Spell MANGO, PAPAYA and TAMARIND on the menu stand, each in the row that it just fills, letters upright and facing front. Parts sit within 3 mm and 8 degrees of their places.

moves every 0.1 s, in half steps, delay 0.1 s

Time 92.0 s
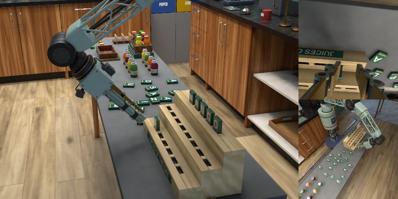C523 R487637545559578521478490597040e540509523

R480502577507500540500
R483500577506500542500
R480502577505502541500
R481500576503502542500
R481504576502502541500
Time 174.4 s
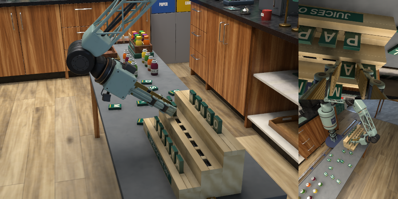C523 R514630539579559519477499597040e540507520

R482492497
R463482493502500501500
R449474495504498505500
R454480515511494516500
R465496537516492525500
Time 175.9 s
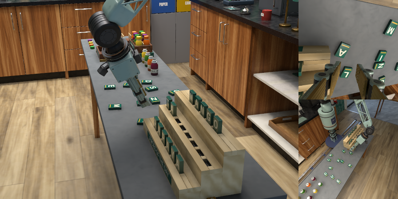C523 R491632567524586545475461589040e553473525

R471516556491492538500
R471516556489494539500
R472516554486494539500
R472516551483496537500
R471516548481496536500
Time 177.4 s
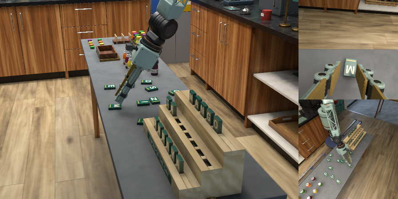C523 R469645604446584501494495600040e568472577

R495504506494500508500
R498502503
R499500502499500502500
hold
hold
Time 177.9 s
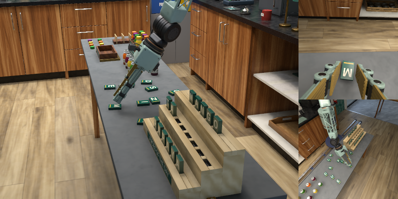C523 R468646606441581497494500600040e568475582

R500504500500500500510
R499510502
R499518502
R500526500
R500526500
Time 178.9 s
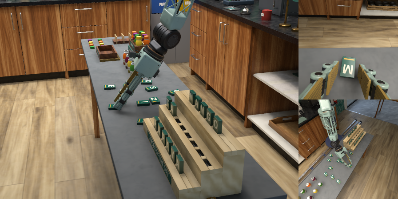C523 R468653606441581496494500600050e566481584

R500500500500500500460
R500500500500500500460
R500500500500500500460
R500500500500500500464
hold
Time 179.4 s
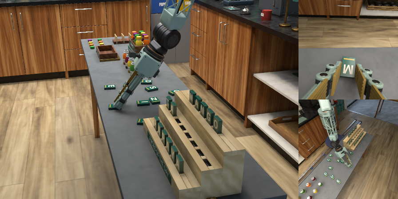C523 R468653606441581496494500600034e566481583

hold
R500496500
R500488500
R502472494502500497500
R508452486508500493500
R517446470514502485500
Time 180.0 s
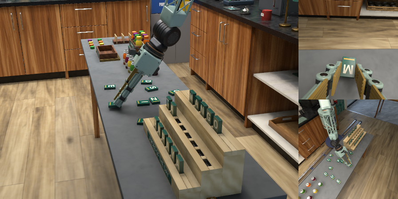C523 R468648605443582498494498600034e568475581

R526456455521502478500
R529470444525500474500
R531476441527502470500
R533478442527502470500
R537480437525500469500
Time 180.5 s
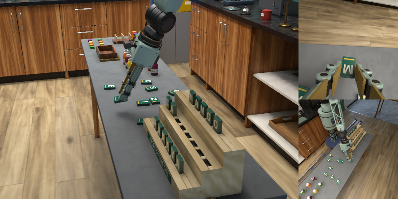C523 R476638592461591517492479597034e567461558

R537476437524500468500
R539478434522502467500
R536476435522502464500
R536474435519504464500
R537474433517504463500
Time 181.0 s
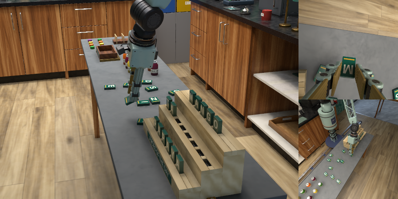C523 R485632577485593533485464592034e565457539

R537474433515504464500
R536474432511506461500
R537474433507508460500
R537478433504508461500
R536480435501508461500
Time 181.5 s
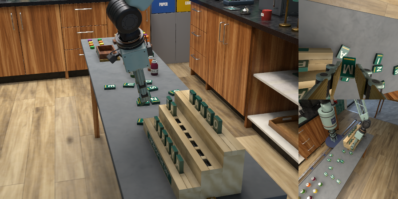C523 R496624557520588543476462589034e559463519

R535482436499510462500
R535484436495510459500
R534486441493510460500
R533490442489510462500
R532492444487512463500
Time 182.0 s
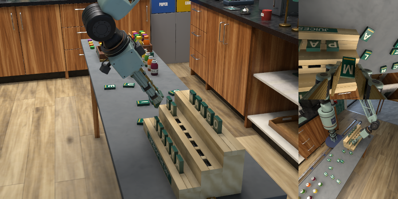C523 R505619540551578536472476593034e551476512

R532492447486512462500
R531496451486510462500
R532502457485510466500
R531510465487508470500
R530522477490506477500
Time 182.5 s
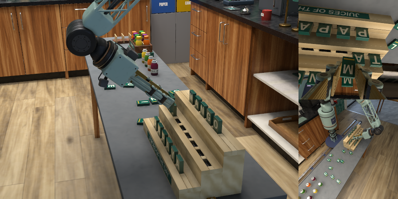C523 R514619528574563523475495597034e544493511

R524528488492504484500
R515522496
R506512499
hold
R500502500
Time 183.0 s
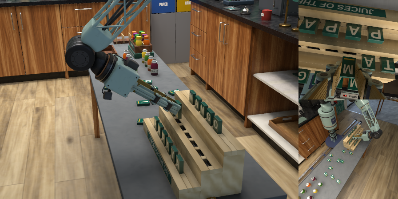C523 R517623526579558519476500597034e542499512

hold
hold
R500502500
R500506500502500501500
R500508500
R500510500
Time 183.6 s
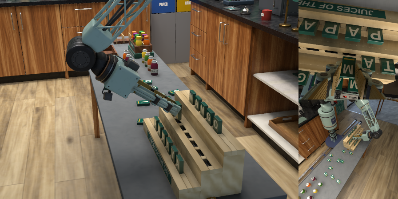C523 R517625526579559519476499597034e542500512

R500512500
R500512500
R500510500
R500510500502500501500
R500512500
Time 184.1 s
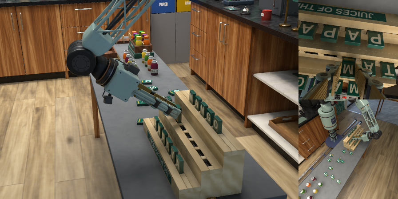C523 R517627526579559520476499597034e541501511

R500512500
R500510500
R500510500
R500508500
hold
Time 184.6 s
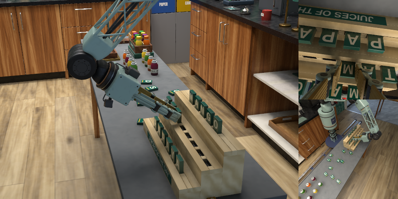C523 R517630526579559520476499597034e541504511

hold
R500500500500500500500
hold
hold
hold
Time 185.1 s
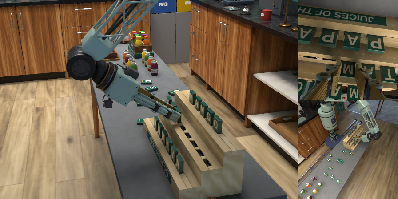C523 R517630526579558520476499597034e541504511

R500500500500500500510
R500500500500500500505
hold
hold
hold
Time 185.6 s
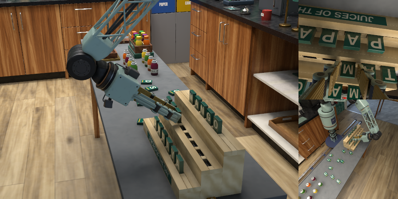C523 R517630526579558520476499597040e541504511

hold
R498500499
R491498498
R481494496
R463482493
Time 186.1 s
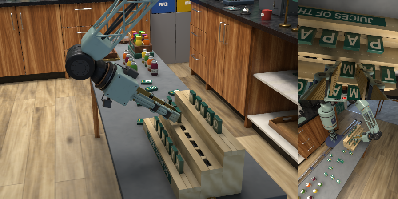C523 R515629525579559520476499597040e540505511

R448474499499502504500
R444482528496508515500
R449492562495514524500
R456504579497516528500
R463514580496518529500
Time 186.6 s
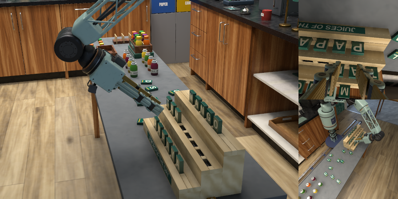C523 R501626536571569512485498599040e541504521

R466522579497518530500
R468528583497518530500
R469540579498516529500
R471546578500516527500
R478552573500516527500
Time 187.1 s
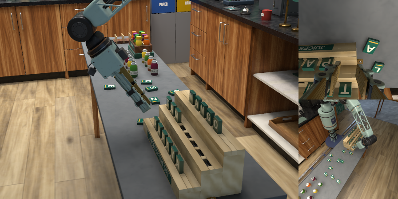C523 R493634555555583501500499600040e544498537

R484552565500514523500
R490544550501512518500
R493534537502510514500
R498520523502504511500
R499512512
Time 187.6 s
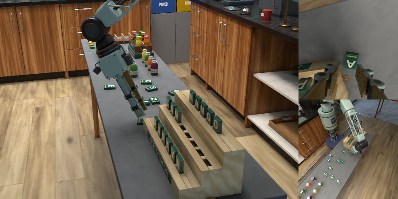C523 R490646569542591494513500599040e547498551

R499504504502500504500
R499500502
hold
R500500500500500500500
hold
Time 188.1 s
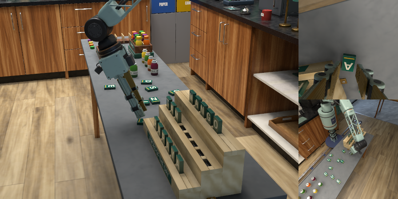C523 R490646570540591495513500599040e547497552

R500502500500500500510
R501506498
R500512500
R500520500
R500526500
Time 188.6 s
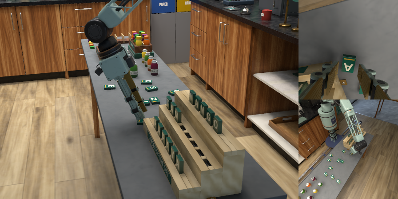C523 R490649570540591495513500599050e547499552

R500526500
R500522500
R500514500
R500508500
hold
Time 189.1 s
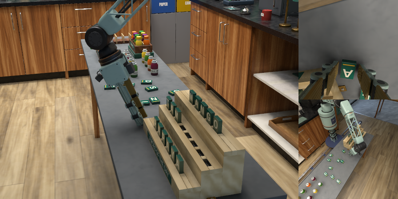C523 R490654570541591495513500599050e545503552

hold
hold
R500500500500500500460
R498500499500500500460
R500500500500500500460
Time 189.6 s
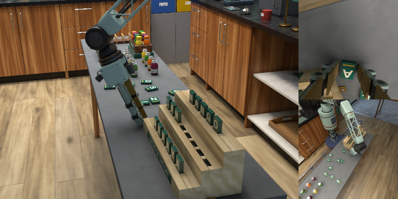C523 R490654570540591495513500599042e545503552

R500500500500500500460
R500500500500500500490
R500500500500500500490
R500498500500498500490
R499496502500496500500
R499494502500490500500
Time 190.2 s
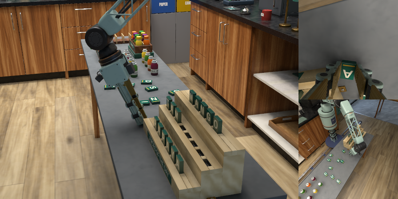C523 R490654570540591495512500599034e545502552

R498490506500480500500
R496488512500474500500
R494490521501472498500
R494496528501472498500
R492500534503476500500
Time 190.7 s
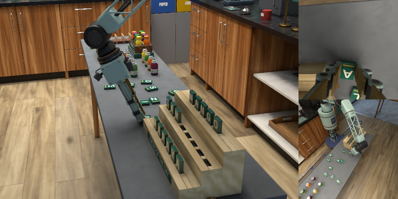C523 R489651573541591503491501600034e545502550

R492504534502480501500
R494510528502486501500
R496512519502492501500
R497510508
R499506502500498500500
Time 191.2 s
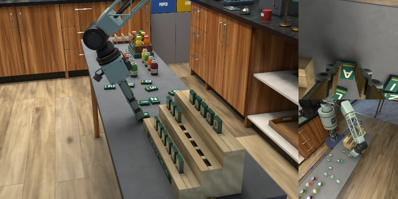C523 R487653580540591509477500597034e545504551

hold
hold
R500500500500500500515
hold
hold
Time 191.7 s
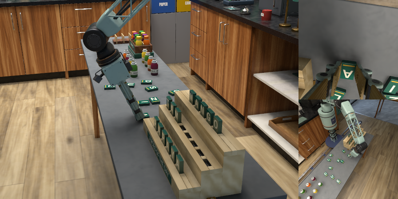C523 R487654580540591509477500597039e545505551

hold
hold
R498494499
R497486498
R494464498502500501500
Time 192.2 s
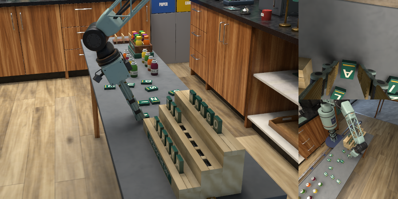C523 R487652580540591509477500597050e545504551

R491442498503500502500
R499448502510496510500
R514476505517490518500
R524500505518488526500
R524510505515488531500
